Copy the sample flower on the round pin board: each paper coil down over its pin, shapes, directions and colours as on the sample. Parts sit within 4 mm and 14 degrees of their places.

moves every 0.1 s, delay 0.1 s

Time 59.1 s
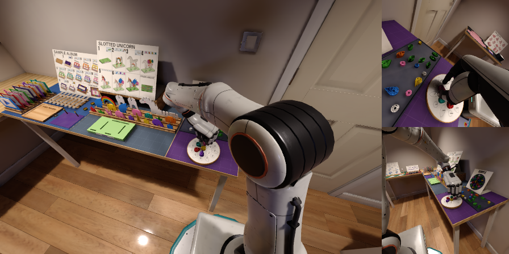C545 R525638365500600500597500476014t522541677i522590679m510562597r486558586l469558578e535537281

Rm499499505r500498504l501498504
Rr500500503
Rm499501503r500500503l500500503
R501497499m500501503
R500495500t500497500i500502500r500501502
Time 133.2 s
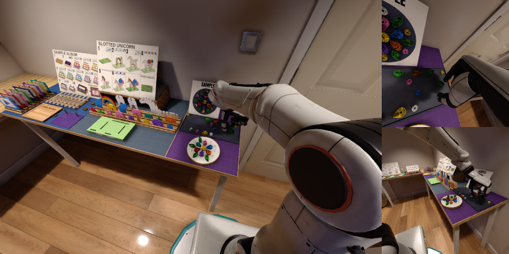C545 R562636387499600499579501562026t521534677i521599678m509563605r486557593l470556585e550532268

R513509503501496499500
R506507501
R502504500
hold
R500500499
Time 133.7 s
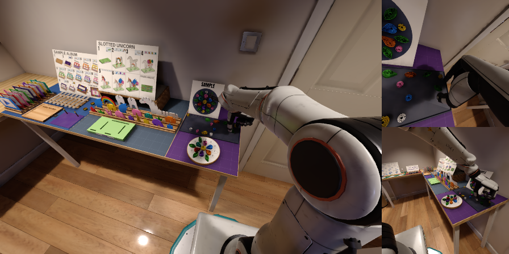C545 R567640389500600499575500566026t521534677i521599678m509563605r486557593l470556585e550532269

hold
hold
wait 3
R500500499t500508500i500493500
R500502499500501500500
R501504499t500507500i500493500
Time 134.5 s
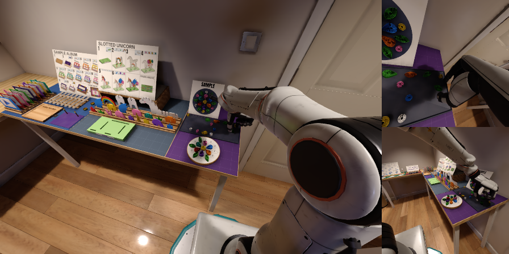C545 R566640389500600500576500565017t521540677i521594679m509562605r486557593l470556585e550532269

R501506499t500504499i500495499l500500499
R500508499t500501500i500498500l501500500
R500509499
R500507500l500500501
R501504500
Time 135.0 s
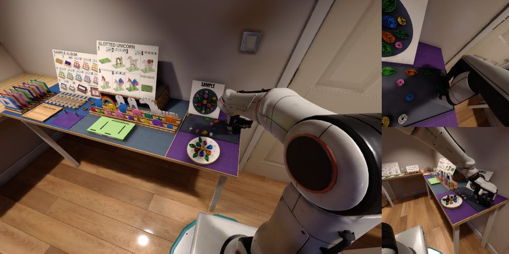C545 R566645389500600500576500565013t521542677i522590679m509562605r486557593l470555585e550532271

hold
R501500499l501500500
Rt500504500i500495500
Rt500506500i501493500
Rt500506500i501492500
Rt500506500i501492500
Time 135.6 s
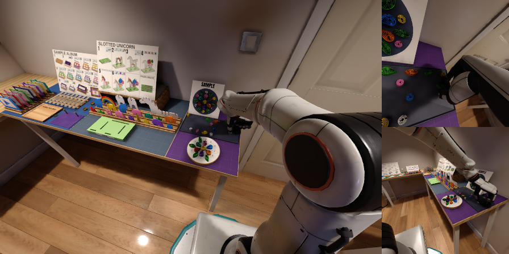C545 R567645389500600500576500565006t521546677i522585679m509562605r486557593l470555585e550532271

Rt500505500i501492500
Rt500502499i501495498
Rt500504498i501495497m500499498r500500498l500500497
Rt500504498m500499496r500500496l500500496
Rm500500495r500500496
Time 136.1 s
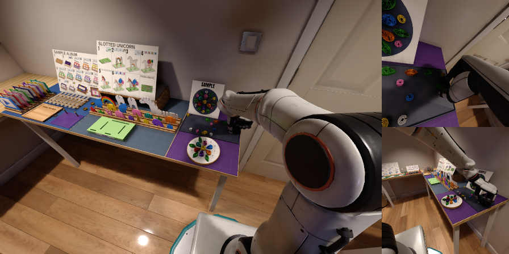C545 R567645389500600500576500565002t521548677i523581678m509562604r486557592l470556583e550532271

R500499499i500496499m500500496r500501497l501501497
hold
hold
R500497499
R500494499
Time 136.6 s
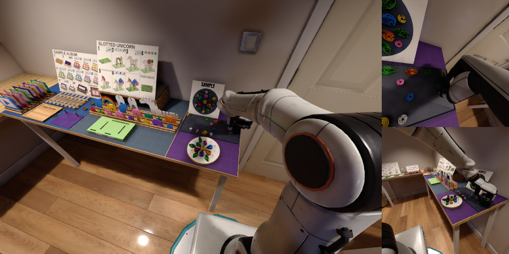C545 R567645389500600500576500565002t521548677i523581678m509562599r486558588l470557580e550532271

R500488499
R500484499t501504499m500500499r500500499l500500499
R497482495500498501500
R493483489500496501500
R487486482500493500500
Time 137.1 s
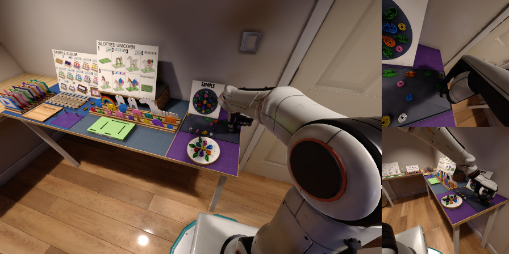C545 R565638387500600500575500566002t521548677i523581678m509562599r486558587l470557579e550531265

R482490475500489500500
R477495469500486500500
R474498465500485500500
R473500465500485501500
R473500465499484501500
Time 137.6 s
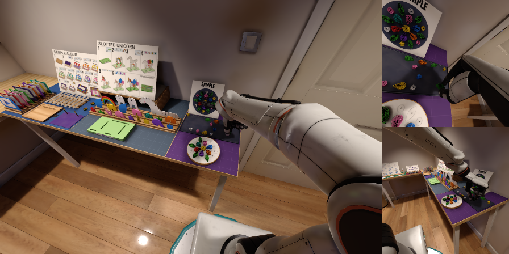C545 R554635372501600501558499582002t521548677i523581678m509562599r486558587l470557579e552530245

R473500465499484501500
R473500465499484501500
R477501470499487501500
R482502476499489501500
R488502484499492502500
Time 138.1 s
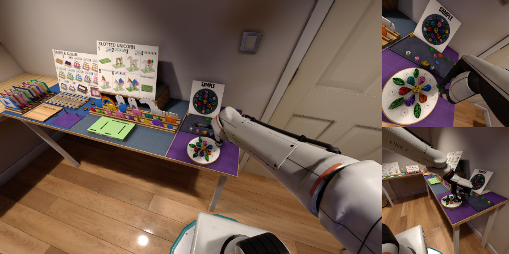C545 R540635355501600501534498594002t521548677i523581678m509562599r486558587l470557579e557533227

R493502490499496502500
R497502496
R499501499499499501500
hold
hold
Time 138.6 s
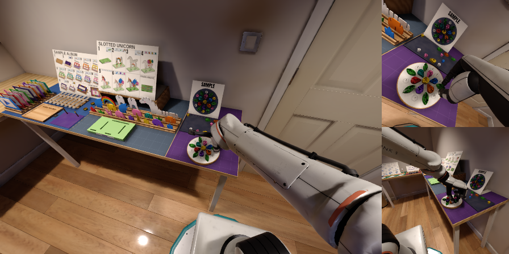C545 R537636352500600500528500596002t521548677i523581678m509562599r486558587l470557579e558533225

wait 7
R500500500
hold
hold
hold
R501500500500503500500
